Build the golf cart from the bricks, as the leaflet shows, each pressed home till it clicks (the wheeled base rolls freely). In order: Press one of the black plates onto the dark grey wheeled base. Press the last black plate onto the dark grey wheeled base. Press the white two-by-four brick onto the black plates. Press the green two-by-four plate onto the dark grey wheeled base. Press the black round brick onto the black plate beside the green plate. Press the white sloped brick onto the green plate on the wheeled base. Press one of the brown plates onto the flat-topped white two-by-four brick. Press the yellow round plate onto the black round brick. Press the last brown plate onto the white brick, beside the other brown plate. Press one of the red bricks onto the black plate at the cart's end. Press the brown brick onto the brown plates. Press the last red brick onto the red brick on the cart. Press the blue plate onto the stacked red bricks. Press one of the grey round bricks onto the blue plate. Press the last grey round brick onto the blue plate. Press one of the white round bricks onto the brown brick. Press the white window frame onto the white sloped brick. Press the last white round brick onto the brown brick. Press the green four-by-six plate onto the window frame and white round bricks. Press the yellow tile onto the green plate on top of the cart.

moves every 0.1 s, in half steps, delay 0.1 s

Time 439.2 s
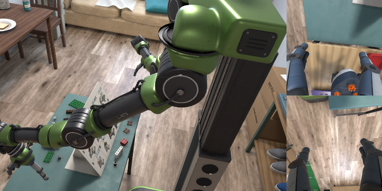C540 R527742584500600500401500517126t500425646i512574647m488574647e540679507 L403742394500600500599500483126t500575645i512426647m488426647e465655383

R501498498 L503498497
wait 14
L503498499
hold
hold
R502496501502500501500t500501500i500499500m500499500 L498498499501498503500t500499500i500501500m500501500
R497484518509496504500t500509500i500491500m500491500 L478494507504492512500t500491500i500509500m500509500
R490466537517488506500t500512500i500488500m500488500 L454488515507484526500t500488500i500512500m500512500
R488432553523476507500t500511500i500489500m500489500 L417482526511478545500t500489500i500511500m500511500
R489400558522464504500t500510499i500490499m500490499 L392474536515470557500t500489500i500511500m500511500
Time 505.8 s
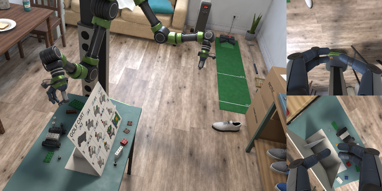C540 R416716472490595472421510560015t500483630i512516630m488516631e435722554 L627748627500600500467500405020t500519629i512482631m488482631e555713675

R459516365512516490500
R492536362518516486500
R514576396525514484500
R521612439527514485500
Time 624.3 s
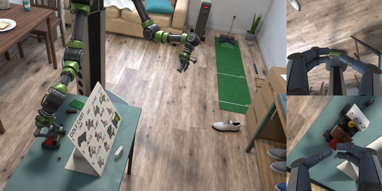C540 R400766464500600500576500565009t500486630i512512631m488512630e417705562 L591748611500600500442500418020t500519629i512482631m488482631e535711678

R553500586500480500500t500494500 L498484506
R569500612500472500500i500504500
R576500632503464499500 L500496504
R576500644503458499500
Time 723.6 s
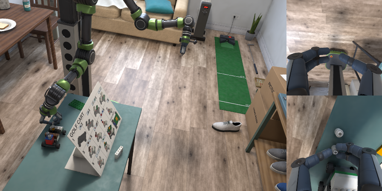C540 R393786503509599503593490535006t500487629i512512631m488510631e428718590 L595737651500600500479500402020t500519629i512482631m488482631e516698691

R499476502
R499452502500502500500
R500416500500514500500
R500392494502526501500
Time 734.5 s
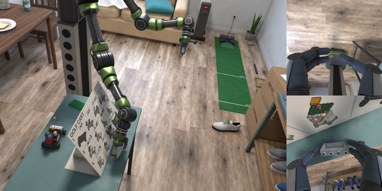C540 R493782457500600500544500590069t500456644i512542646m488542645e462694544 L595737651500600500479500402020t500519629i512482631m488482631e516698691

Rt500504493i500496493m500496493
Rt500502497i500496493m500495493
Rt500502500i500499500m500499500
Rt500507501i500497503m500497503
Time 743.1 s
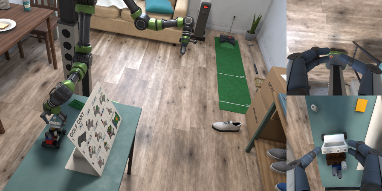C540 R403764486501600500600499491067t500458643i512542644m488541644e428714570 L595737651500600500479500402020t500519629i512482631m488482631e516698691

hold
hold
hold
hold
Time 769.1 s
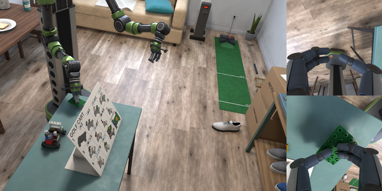C540 R419777549500600500472500596011t500486629i512514630m488514631e361721635 L540737618500600500447500415020t500519629i512482631m488482631e481701681

R472376451500548500500
R469400418500554500500
R467430389502558501500
R464462369502562501500
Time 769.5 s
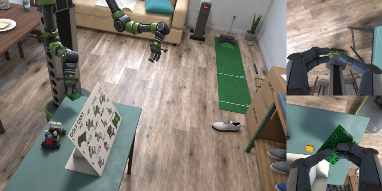C540 R414758539501600500500500600011t500486629i512514630m488514631e366722629 L540737618500600500447500415020t500519629i512482631m488482631e481701681

R463482360501564503500
R462494357499566502500
R462496357499568502500
R465496356499568502500
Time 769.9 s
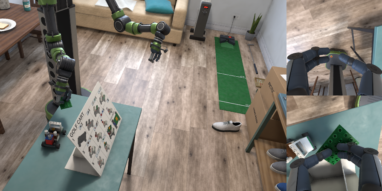C540 R408755516501600501537499593011t500486629i512514630m488514631e376721610 L541737618500600500447500415020t500519629i512482631m488482631e481701681

R468498358499566502500
R474500364497558501500
R480502377497548501500
R487510403497532501500
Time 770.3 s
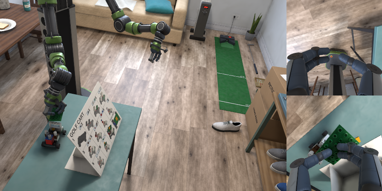C540 R403755491501600501569499573011t500486629i512514630m488514631e384713586 L540737618500600500447500415020t500519629i512482631m488482631e481701682

R493516433497520501500
R496518464
R499512487
R500508500
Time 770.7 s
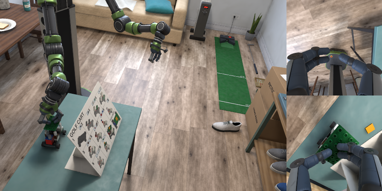C540 R402758480500600501577499564011t500486629i512514630m488514631e387705573 L540737618500600500447500415020t500519629i512482631m488482631e480701682

hold
hold
R499500502
hold
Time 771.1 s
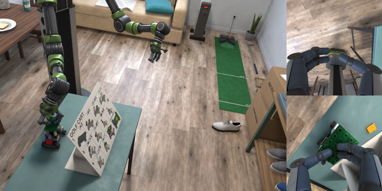C540 R402759480500600500577500564011t500486629i512514630m488514631e387705573 L540737618500600500447500415020t500519629i512482631m488482631e480701682

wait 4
R500496504
R500494504
hold
hold
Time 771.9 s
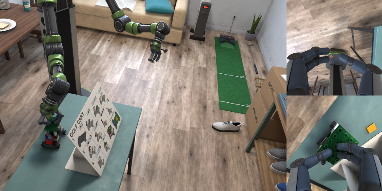C540 R402759480500600500577500564011t500486629i512514630m488514631e387705573 L540737618500600500447500415020t500519629i512482631m488482631e480701682

hold
R501498503
R502498501497502501500
R502502501
R499506502499500502500
R499508504
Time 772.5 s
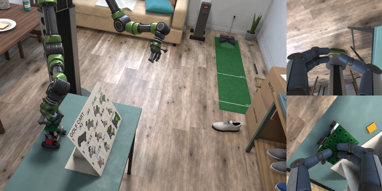C540 R402759479500600499577501563011t500486629i512514630m488514631e387705573 L540737618500600500447500415020t500519629i512482631m488482631e480701682

R499508504
R499506502
hold
R499500502
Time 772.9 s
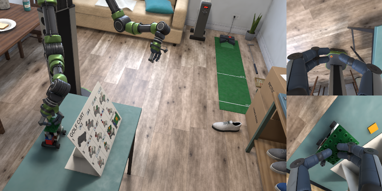C540 R402761480499600500577501564011t500486629i512514630m488514631e387705573 L540737618500600500447500415020t500519629i512482631m488482631e480701682

hold
hold
hold
hold
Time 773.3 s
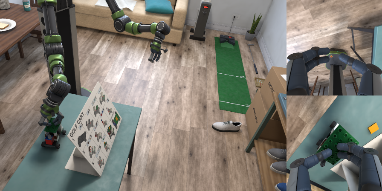C540 R402761479499600499577501564011t500486629i512514631m488514631e387705573 L540737618500600500447500415020t500519629i512482631m488482631e480701682

R499496504
R499492502
Rt500505497
R500492500
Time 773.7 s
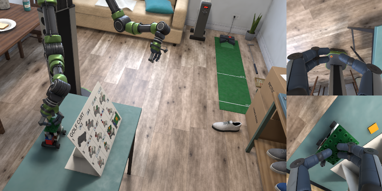C540 R402761480499600499577501564011t500486629i512514631m488514631e387705573 L540737618500600500447500415020t500519629i512482631m488482631e480701682

hold
R499498502
R499502502
hold
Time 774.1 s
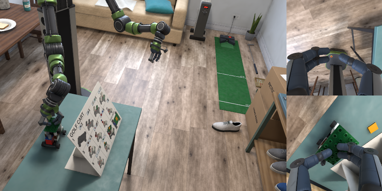C540 R402760479499600499577501564011t500486628i512514631m488514631e387704573 L540737618500600500447500415020t500519629i512482631m488482631e480701682

R499502504
hold
hold
hold
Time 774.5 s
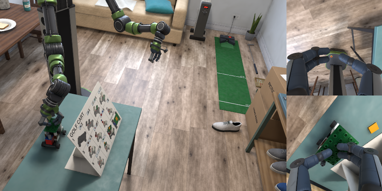C540 R402761479499600499577501564011t500487628i512514631m488514631e387704573 L540737618500600500447500415020t500519629i512482631m488482631e480701682

hold
hold
R499506504t500506496i500494497m500494497
R499512504t500512492i500489494m500489494
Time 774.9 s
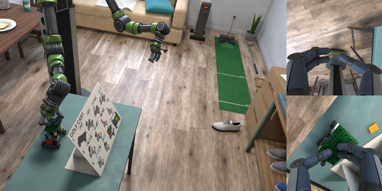C540 R402761479499600499577501564011t500486628i512515631m488514631e387704573 L540737618500600500447500415020t500519629i512482631m488482631e480701682

R498520506t500518487i500485491m500484491
R497524507500500500500
R496528509
R496530509i500484491
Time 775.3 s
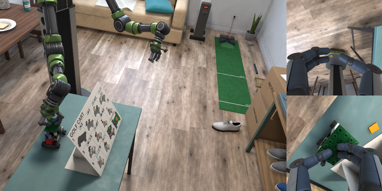C540 R402761479499600498577502564011t500486628i512515630m488514630e387704573 L540737618500600500447500415020t500519629i512482631m488482631e481701681

L499500497
R497530507
hold
hold
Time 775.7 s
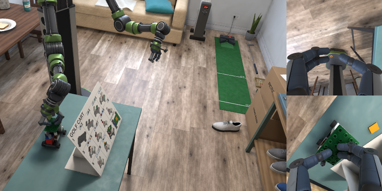C540 R402761480500600498577502564011t500486627i512514630m488514630e387705573 L540737619500600500447500415020t500519629i512482631m488482631e481701681

R497514503t500516491i500487494m500487494
R498500499t500512493i500490495m500489495
R498490499t500510495i500491496m500491496
R498486499t500509496i500493497m500492497
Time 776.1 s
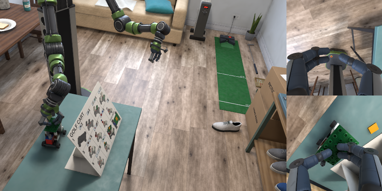C540 R402761480499600499577501564011t500486627i512514630m488514630e387705573 L541737618500600500447500415020t500519629i512482631m488482631e481701681

R497482501t500508497m500493497
R499482504t500507497i500494497m500494497
Ri500495498
Rt500506497m500495497
